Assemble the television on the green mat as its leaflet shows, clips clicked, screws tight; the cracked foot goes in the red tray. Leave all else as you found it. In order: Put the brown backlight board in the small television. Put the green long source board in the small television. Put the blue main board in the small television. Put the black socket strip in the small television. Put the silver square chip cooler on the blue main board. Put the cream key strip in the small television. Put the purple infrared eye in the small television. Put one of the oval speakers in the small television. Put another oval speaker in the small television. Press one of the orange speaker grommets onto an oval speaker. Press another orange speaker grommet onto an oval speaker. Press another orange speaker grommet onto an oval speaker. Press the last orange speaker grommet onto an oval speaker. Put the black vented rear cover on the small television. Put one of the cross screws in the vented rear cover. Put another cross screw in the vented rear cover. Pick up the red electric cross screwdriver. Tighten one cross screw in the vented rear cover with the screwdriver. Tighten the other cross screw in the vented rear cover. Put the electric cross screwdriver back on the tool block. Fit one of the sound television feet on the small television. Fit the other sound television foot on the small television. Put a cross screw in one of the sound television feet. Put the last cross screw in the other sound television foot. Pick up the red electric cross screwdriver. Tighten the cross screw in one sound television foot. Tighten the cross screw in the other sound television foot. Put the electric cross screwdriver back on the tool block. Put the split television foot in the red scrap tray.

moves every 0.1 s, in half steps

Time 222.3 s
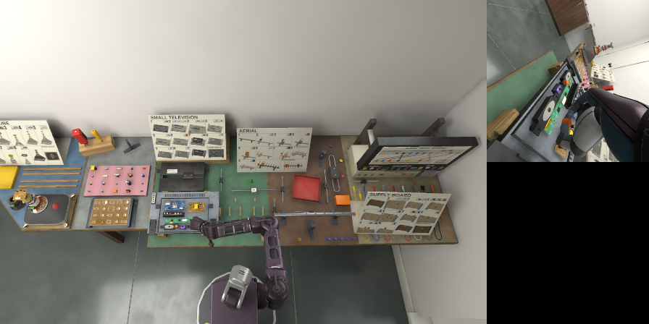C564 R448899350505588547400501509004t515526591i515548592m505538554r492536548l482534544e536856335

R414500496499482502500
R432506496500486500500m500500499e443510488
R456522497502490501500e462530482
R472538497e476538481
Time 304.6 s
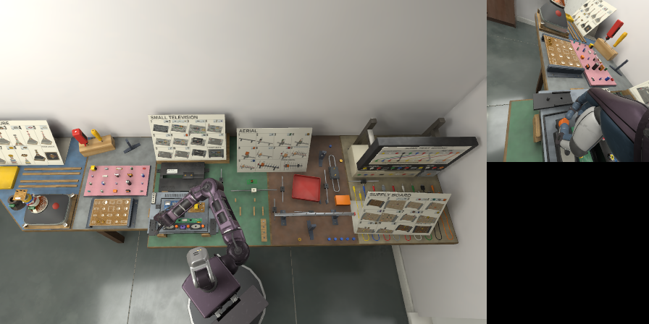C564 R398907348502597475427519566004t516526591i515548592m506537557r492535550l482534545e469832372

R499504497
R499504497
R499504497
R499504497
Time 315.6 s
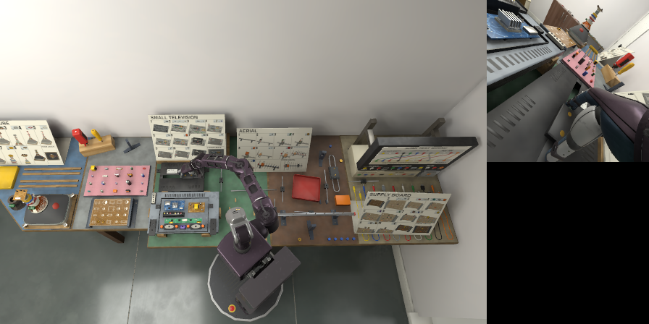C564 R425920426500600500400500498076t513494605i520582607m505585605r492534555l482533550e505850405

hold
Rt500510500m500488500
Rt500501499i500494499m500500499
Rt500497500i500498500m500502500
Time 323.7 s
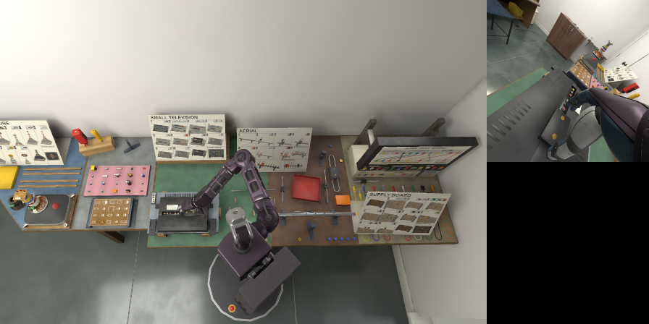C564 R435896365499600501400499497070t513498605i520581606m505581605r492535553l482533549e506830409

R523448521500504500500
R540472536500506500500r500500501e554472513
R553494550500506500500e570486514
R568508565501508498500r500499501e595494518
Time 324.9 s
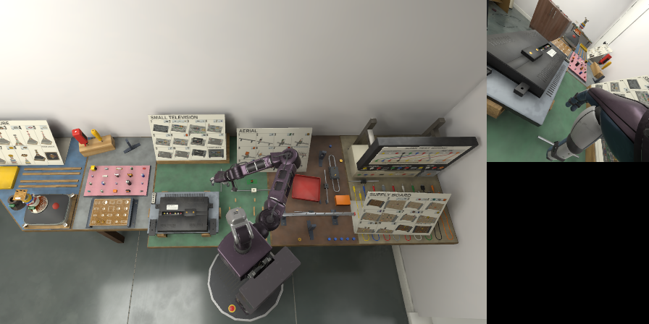C564 R477895405499600501401499516070t513498605i520581606m505581605r492534555l482533550e562828406

R592516588499512497500e586520457
R592516588501512498500
R592514588500512500500
R593516586500512500500
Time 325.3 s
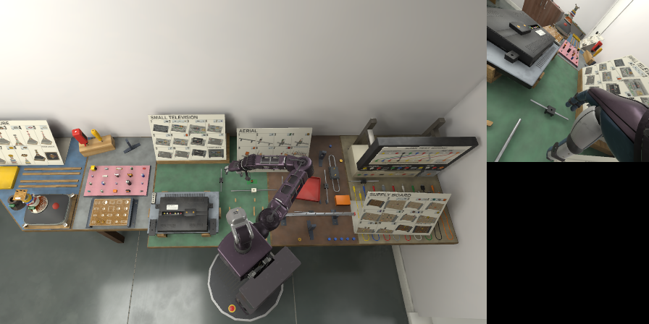C564 R495898422499600500403499524070t513498605i520581606m505581605r492534555l482533550e577831398

R593516586501512498500
R585514580501510498500
R574512570501510498500
R553508550
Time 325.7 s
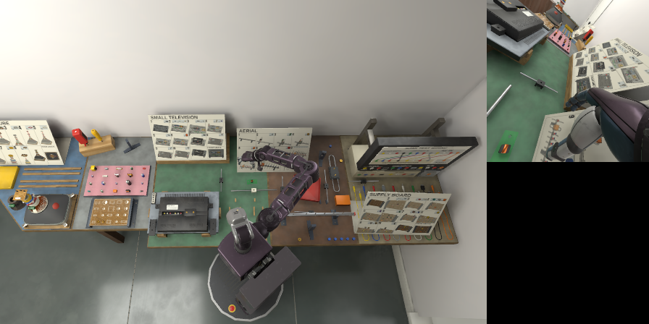C564 R510901436500600500405500530070t513498605i520581606m505581605r492534555l482533550e582833393

R534504534501504498500
R516502517
hold
R500500500
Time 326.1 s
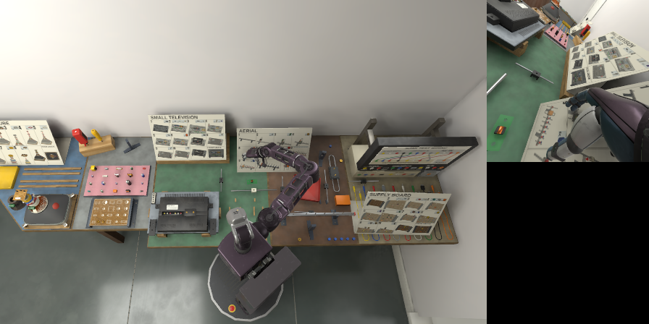C564 R517902442500600500405500533070t513498605i520581606m505581605r492534555l482533550e582833393

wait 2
B500501498
B498507492
B496517482
B494528471
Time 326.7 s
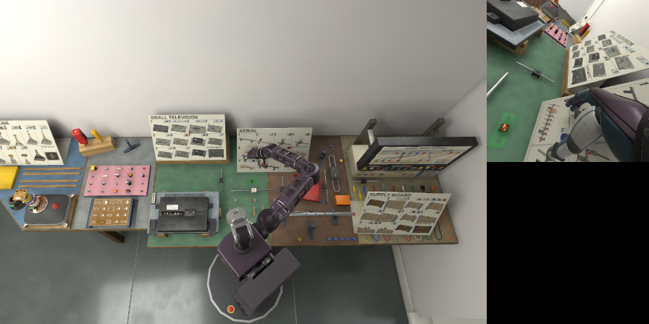C564 R519903440500600500406500535070t513498605i520581606m505581605r492534555l482533550e583833389

B492537460
B491546451
B490553443
B489559436
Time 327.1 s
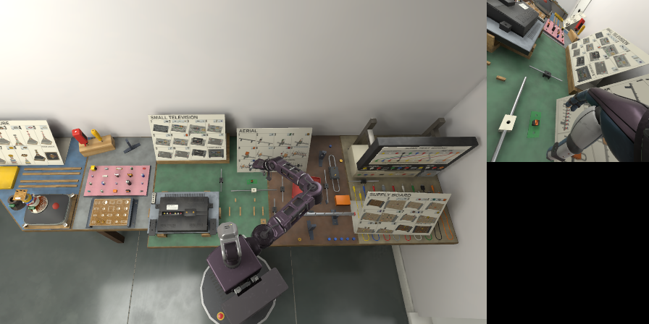C564 R525902426500600500411500546070t513498605i520581606m505581605r492534555l482533550e583833364

B488564431
B488568427
B488569426
B488569426
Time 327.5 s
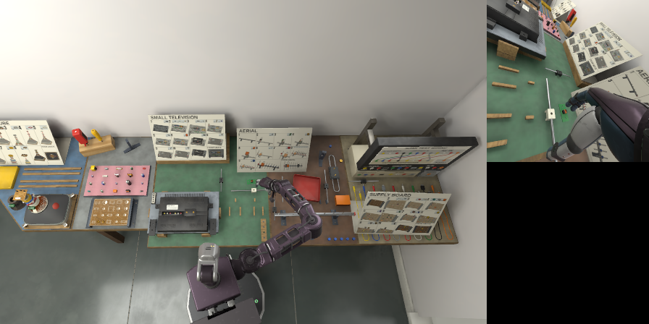C564 R534902395500600500424500565070t513498605i520581606m505581605r492534555l482533550e577833326

B489567428
B489563432
B490557438
B490551444
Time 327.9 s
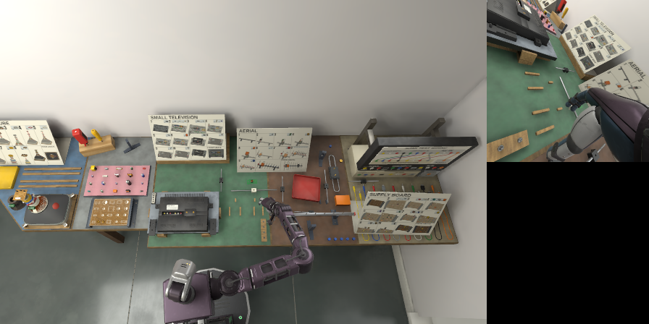C564 R536902368500600500439500579070t513498605i520581606m505581605r492534555l482533550e564833292

B491544452
B493536462
B495526473
B497515483
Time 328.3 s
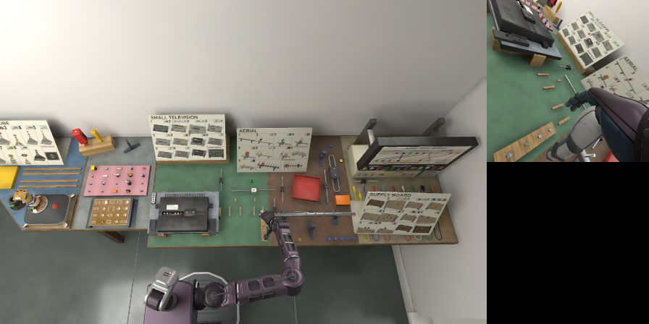C564 R534902353500600500448500585070t513498605i520581606m505581605r492534555l482533550e553833273

hold
hold
hold
hold
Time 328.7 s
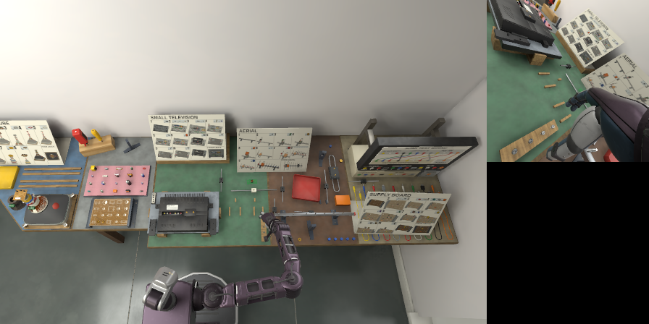C564 R535903351500600500449500586070t513498605i520581606m505581605r492534555l482533550e552833272

hold
hold
hold
R498506499t500502500i500499500m500498500e498490508
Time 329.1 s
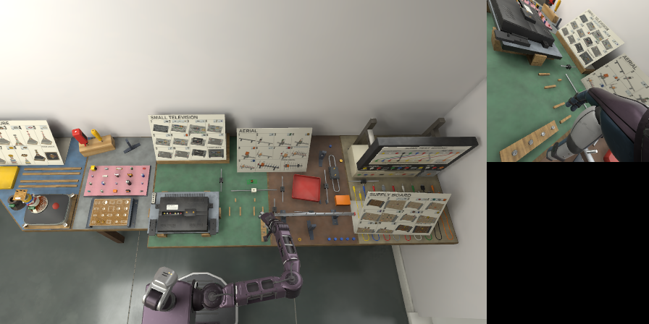C564 R534902351500600500449500586070t513498605i520581606m505581605r492534555l482533550e552833272

R497514501t500512500i500489500m500488500
R496528503
R498538504500498500500t500511500i500490500m500488500
R498534504t500510500i500490500m500488500
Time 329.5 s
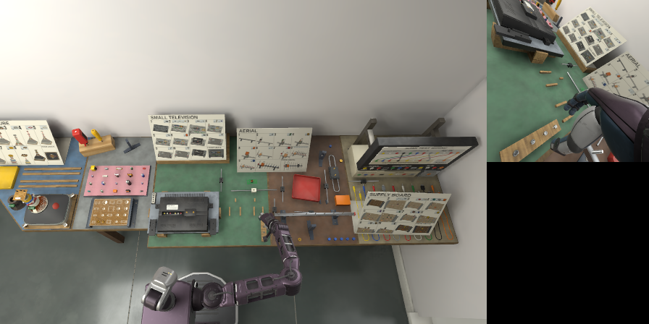C564 R534906352500600500449500586050t513508605i520571606m505570605r492534555l482533550e552832275

R499524502t500510500i500489500m500488500
Rt500510500i500488500m500495500
Rt500508500i500493500m500495500
Rt500504500
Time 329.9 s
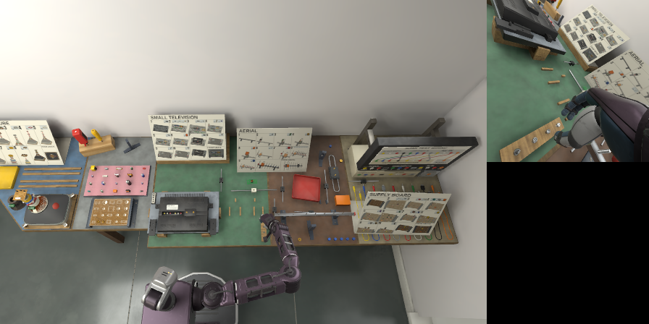C564 R534910352500600500449500586025t513520605i520557606m505559606r492534555l482533550e551833277

Rt500502499i500497499m500497499
Rt501510497i499494498m500494498r500500498l500500498
Rt500501500i500500499m500499500r500501500l501500500
Rr500500501
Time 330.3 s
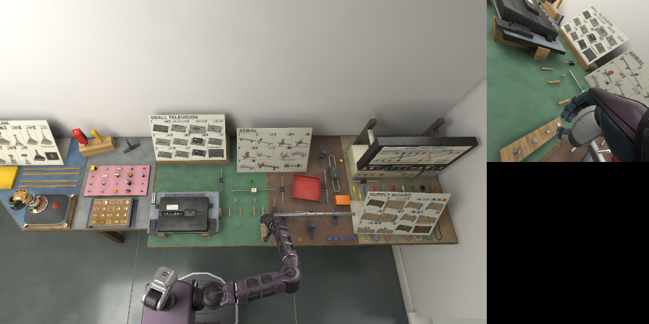C564 R534910352500600500449500586014t513526603i519553605m505554604r492534555l482533549e551833277

Ri501503501r500500501l500500501
hold
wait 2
R498508499
R498518499
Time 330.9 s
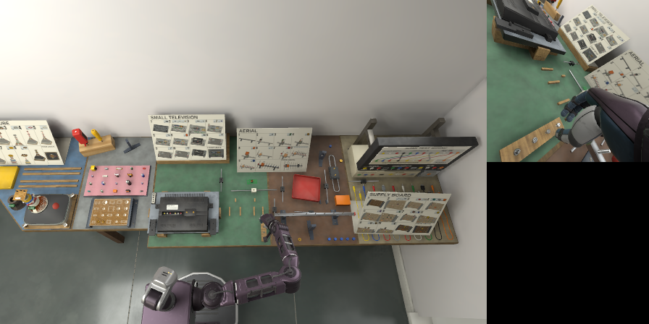C564 R534911352500600500449500586020t513523605i520556605m505555605r492534555l482533550e551833277

R498536499
R498550499
R498556499
R498552499
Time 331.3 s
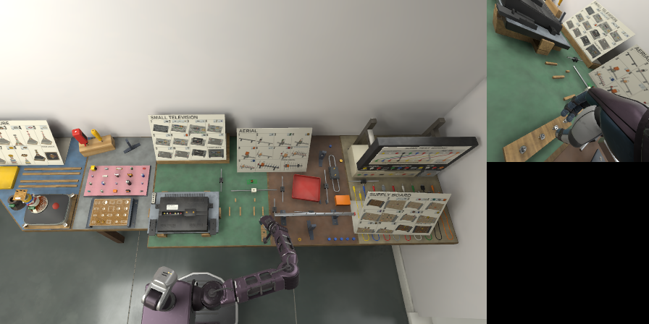C564 R534919352500600500449500586020t513523605i520556605m505555605r492534555l482533550e550835281

R498538499
R498524499
R498510499
hold
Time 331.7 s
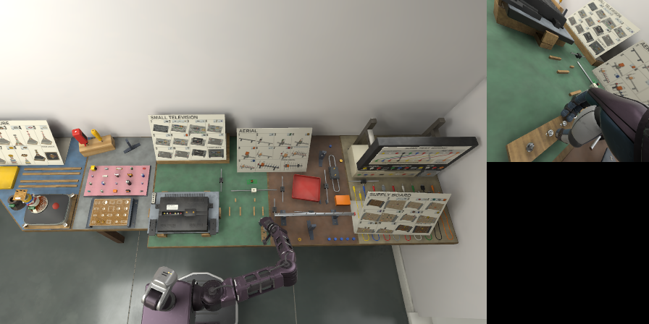C564 R535925352500600500449500586020t513523605i520556605m505555605r492534555l482533550e549838283

hold
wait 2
Rt500506500i500495500m500495500
hold
Rt500506500i500495500m500495500
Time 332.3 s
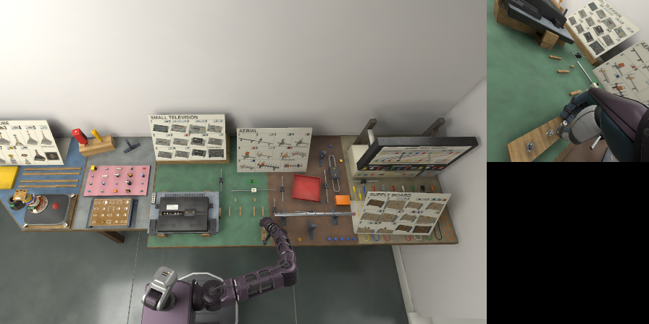C564 R535925352500600500449500586011t513528605i520551605m505551605r492534555l482533550e549838283

Rt500505500i500494500m500495500
Rt500505500i500495500m500495500
Rt500505500i500494500m500494500
R498500499t500502500i499494500m500494500
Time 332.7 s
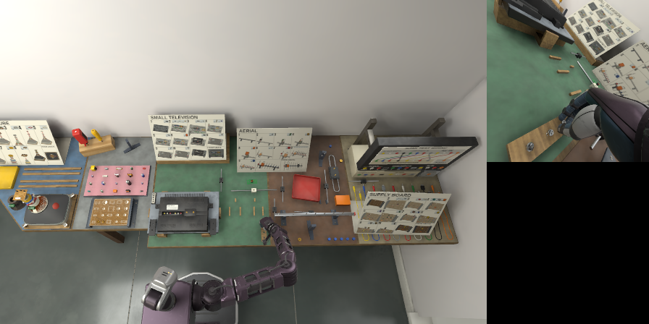C564 R535925352500600500449500586003t513531605i521547606m506547606r492534555l482533550e549838283

Rt500504498i499497499m500498499
Rt500505498r500500498l501500498
R498492499
R498480499i499499499m500500499r500500498
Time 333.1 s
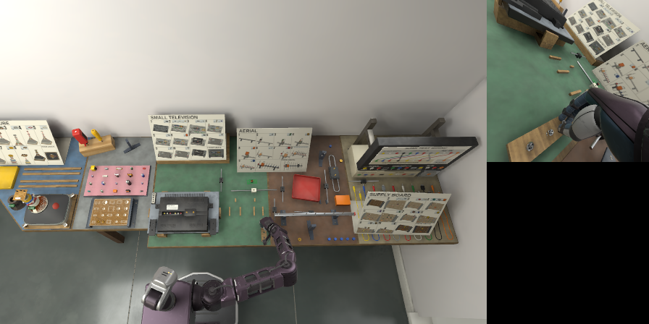C564 R535925352500600500449500586002t513531605i520546606m506546606r492534554l482533549e549838283

R498458499r500501498l500500498
R496432498
R488408501
R474392502
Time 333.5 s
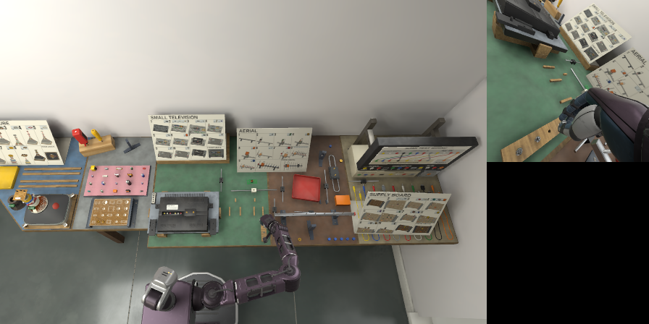C564 R534914352500600500449500586002t513532605i520547606m506547605r492535552l482533547e551834278

R457390505
R444394507
R429410510
R412430513
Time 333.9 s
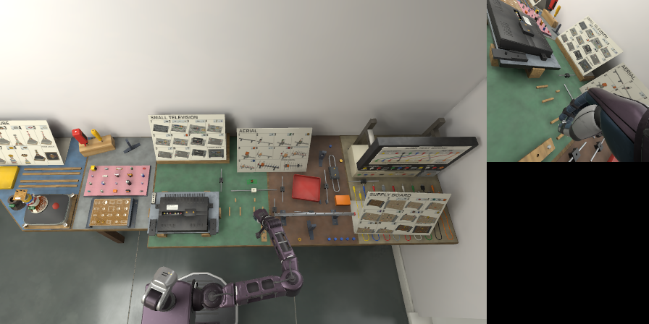C564 R525893353500600500449500586002t513532605i520547606m506547605r492535552l482533547e552830273

R398454514
R385476517
R378490518
R374498518
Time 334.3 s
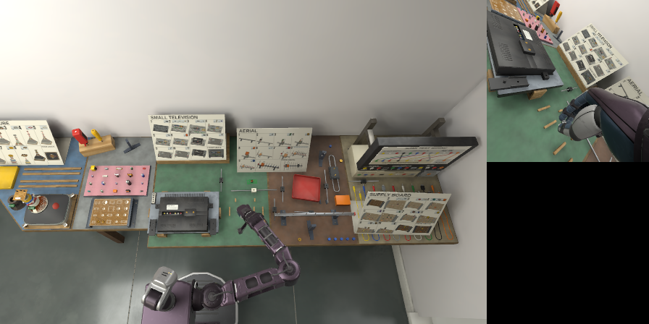C564 R501887357501600500449501586002t513532605i520547606m506547605r492535552l482533547e550829282

R369498518
R368500519
R368500519
R368500519502500501500
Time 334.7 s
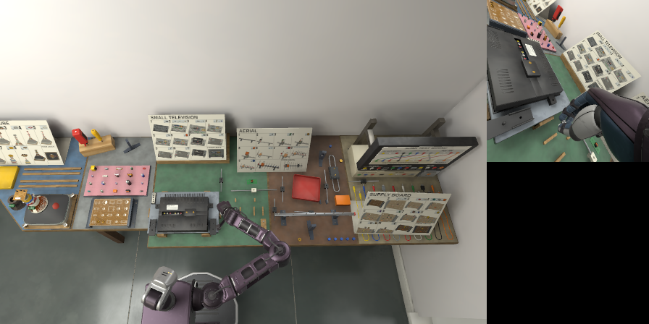C564 R476887361500600500448501586002t513532605i520547606m506547605r492535552l482533547e542829300

R369498518
R369498518
R370498516
R372498517
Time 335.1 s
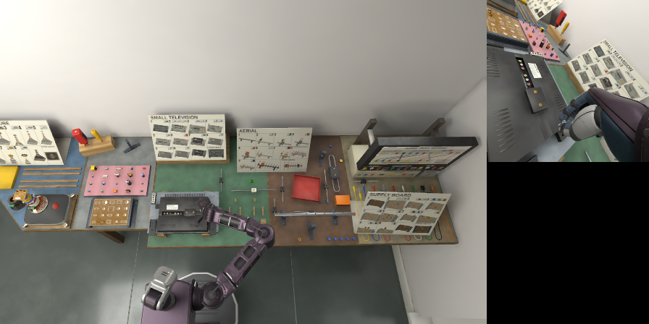C564 R451887365500600500448500586002t513532605i520547606m506547605r492535552l482533547e527831318

R371498518
R371500518
R369498518
R370498516
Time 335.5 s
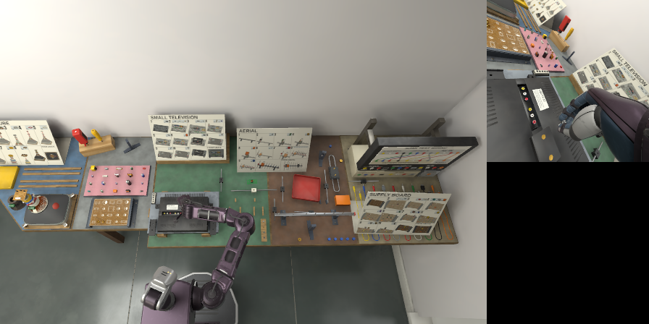C564 R426887369500600500448500586002t513532605i520547606m506547605r492535552l482533547e506834331

R375498514
R387498513
R406500512
R420500510e412438513
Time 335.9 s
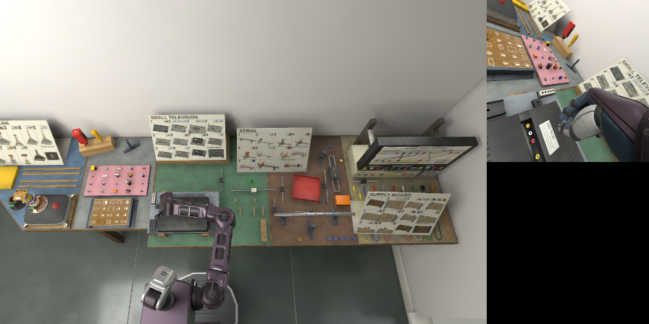C564 R405887372500600499448501586002t513532605i520547606m506547605r492535552l482533547e485836337

R432502510e424440508
R438500511e431466502
R440514507e438510497
R444522507
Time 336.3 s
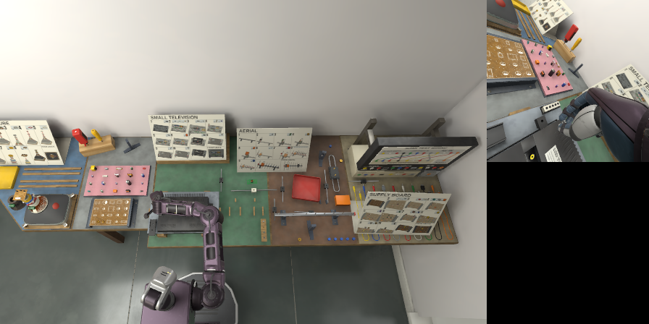C564 R393889375500600500448500586002t513532605i520547606m506547605r492535552l482533547e471829338

R457540505e454540494
R472560501e471570491
R486564502e485574490
R494554499e494560490
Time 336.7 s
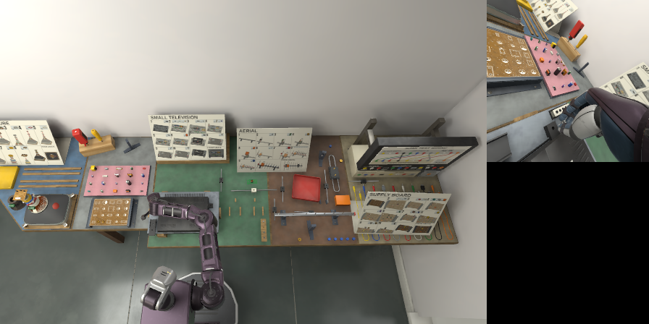C564 R388898375500600500448500586002t513532605i520547606m506547605r492535552l482533547e464840336

R498530499e501532494
R499514497e502516496
hold
hold
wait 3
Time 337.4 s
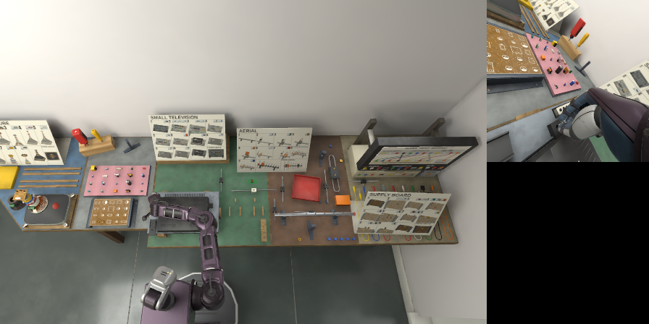C564 R388902375500600500448500586002t513532605i520547606m506547605r492535552l482533547e464844336

hold
hold
R501498498
R501500498
R501500498
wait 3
R501500498497500501500
R500500500493500505500
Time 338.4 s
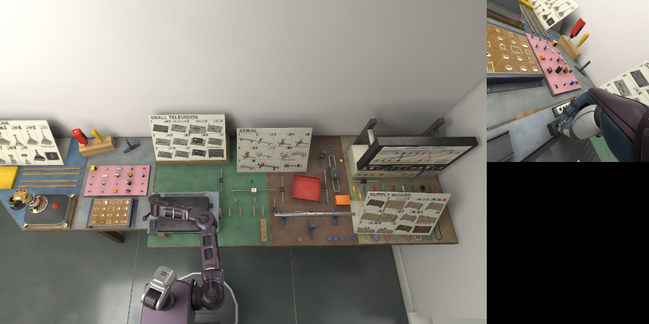C564 R388903375500600500448500586002t513532605i520547606m506547605r492535552l482533547e464844336

R500502500492500507500e511518497
R500504500
R499506497
R499506497
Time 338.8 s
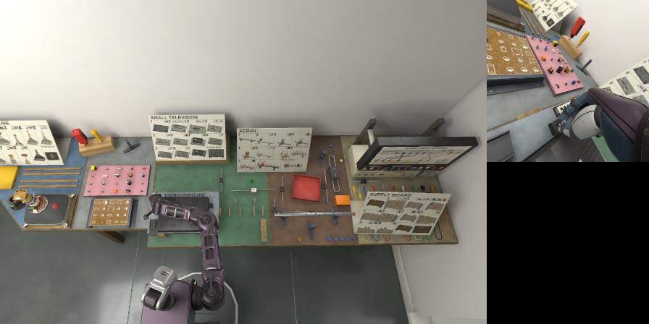C564 R388904376497600496448502586002t513532605i520547606m506547605r492535552l482533547e465847335

R499506497e502514496
R498506499e500516496
Re501520494
R500504500
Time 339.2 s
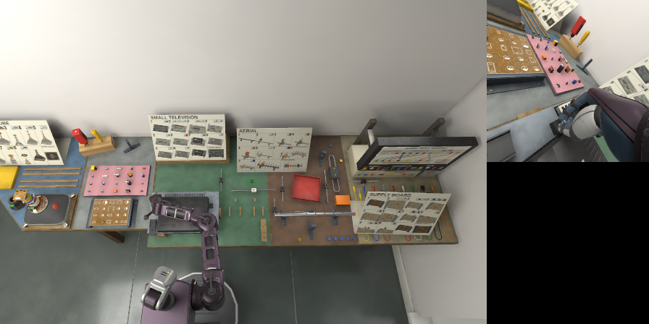C564 R388905376497600496448502586002t513532605i520547606m506547605r492535552l482533547e465850335

hold
R500504500
hold
R498502499
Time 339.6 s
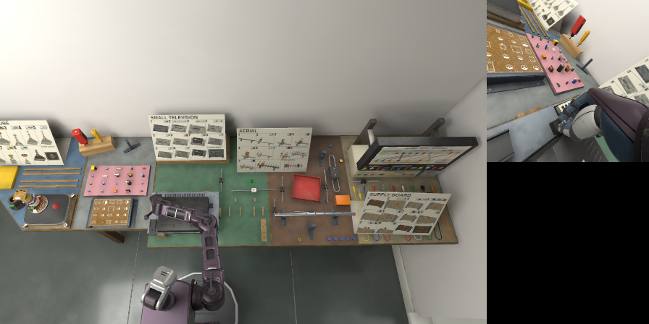C564 R388906376497600496448502586002t513532605i520547606m506547605r492535552l482533547e465851334

R498502499
hold
R499502497
R499502497
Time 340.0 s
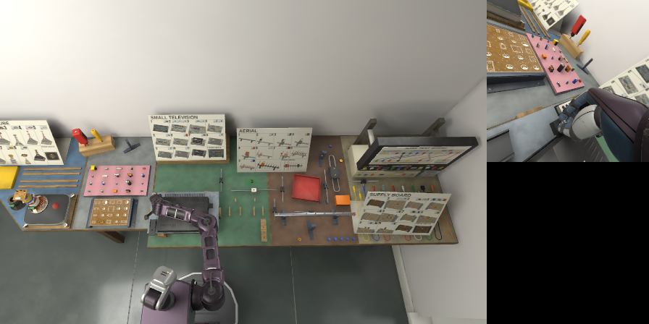C564 R388906376497600496448502586002t513532605i520547606m506547605r492535552l482533547e465851334

hold
R501502498
R501502498
R499504497
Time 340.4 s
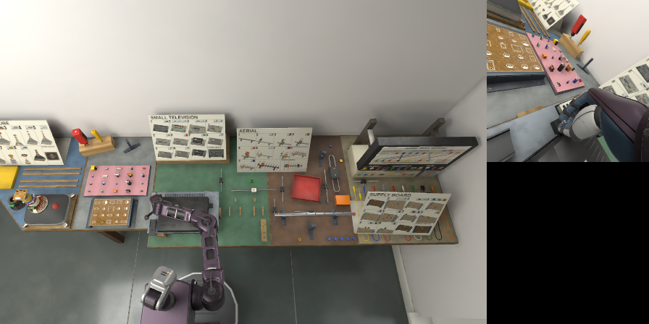C564 R388907376496600496448502586002t513532605i520547606m506547605r492535552l482533547e465851334

R498502499
R498502499
hold
hold
hold
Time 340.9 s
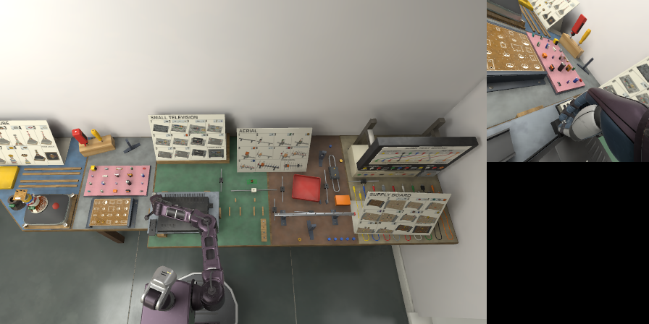C564 R388907376497600496448502586002t513532605i520547606m506547605r492535552l482533547e465852334

Rt501502500i500499500
Rt501500500i500499500m500499500
Rt500498500i500502500m500502500
Rt499496500i500504500m500505500
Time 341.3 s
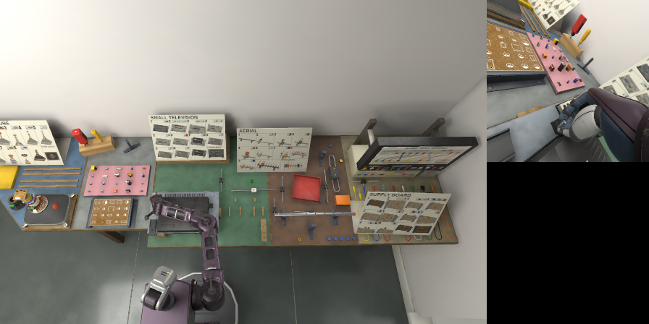C564 R388907376497600496448502586004t513531605i520548606m506547605r492535552l482533547e465852334

Rt499496500i500505500m500505500
Rm500504500
Rr500500501l500500501
Rr500500502
hold
Rr500500502l500500501
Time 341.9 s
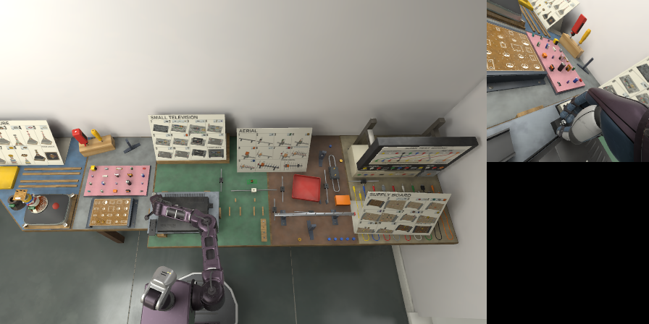C564 R388907376497600496448502586013t512527605i520553606m506552605r492534554l482533548e465852334

R499494497l500500501
R499482497l500500501
R501462498i500500499r500499501l500500501
R501440498
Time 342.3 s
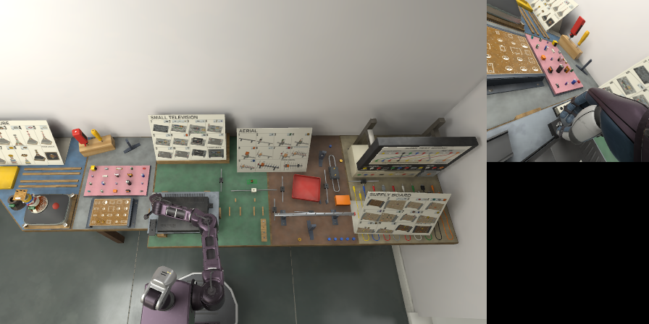C564 R388903376496600496448501586013t512527605i520552605m506552605r492534555l482533549e465850334

R509434496
R526442493498502499500
R551462488498506499500
R574484484500508500500
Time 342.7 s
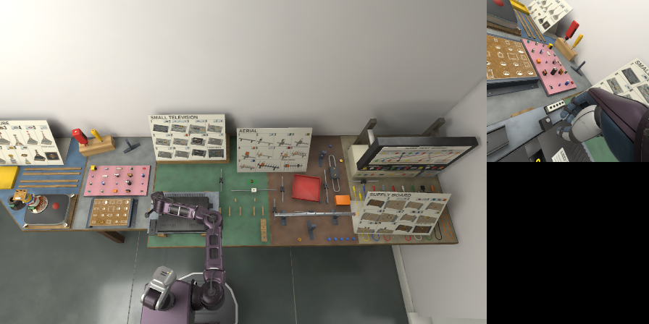C564 R395893375497600496450502587013t512527605i520552605m506552605r492533556l482533549e471845336

R594500479501510498500
R612508475501510498500
R625508473499512497500
R630510471499514497500e620500472
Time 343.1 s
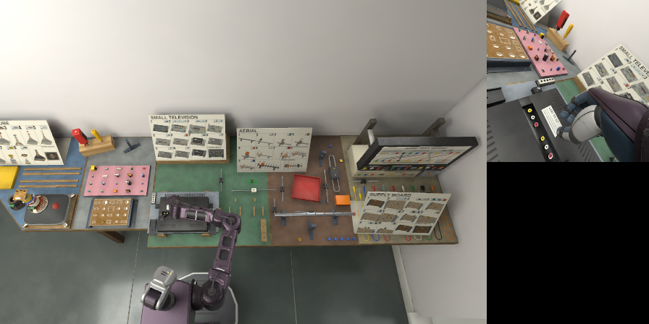C564 R417894370497600497457501590013t512527605i520552605m506552605r492533556l482533549e492847334

R630508471499514497500e616498463
R627510472501514498500e614498454
R629510473499514497500e612494445
R627510472499514497500e607490438
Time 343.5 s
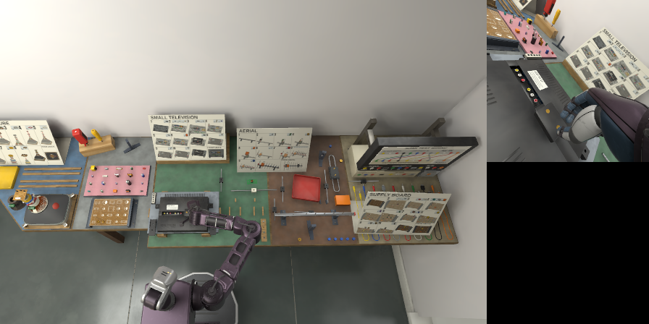C564 R442896365497600498466501594013t512527605i520552605m506552605r492533556l482533549e514846326

R627510472499512497500e602488429
R630510471501512498500
R629508473501514498500
R627508472498514499500
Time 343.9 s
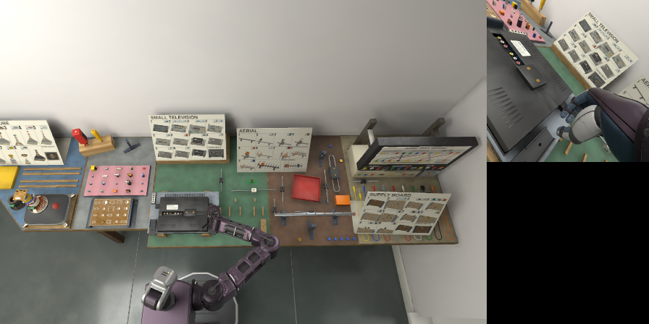C564 R467898359498600499474501597013t512527605i520552605m506552605r492533556l482533549e533844310

R627508473498514499500
R627508472499514497500
R629508473501514498500
R627508472501512498500
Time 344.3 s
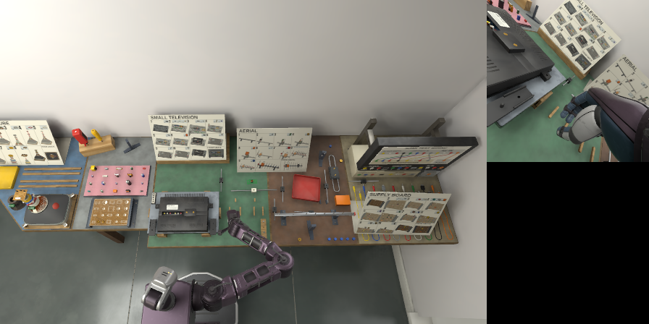C564 R492899354498600499483501599013t512527605i520552605m506552605r492533556l482533549e546840291

R627508473501512498500
R619508474501512498500
R609508478501512498500
R591506482501510498500
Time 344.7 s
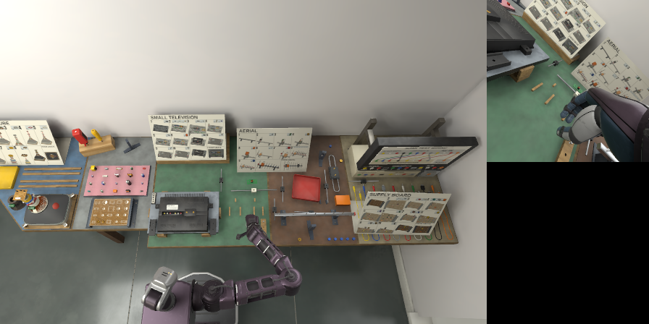C564 R515901349499600500491500600013t512527605i520552605m506552605r492533556l482533549e552834274

R576508483499508497500
R571510485499508497500
R566518487500508500500
R558530488500508500500
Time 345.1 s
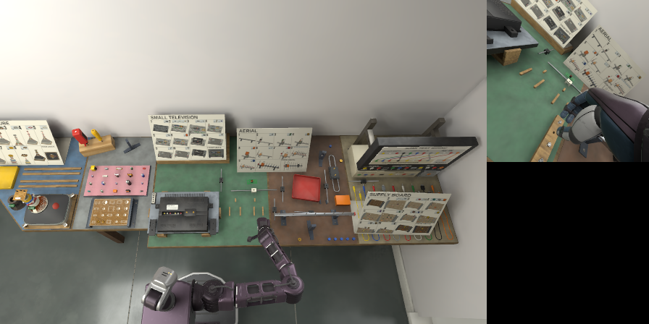C564 R529904346499600499496501600013t512527605i520552605m506552605r492533556l482533549e553831267

R546536490
R531534493
R515524497501502498500
hold
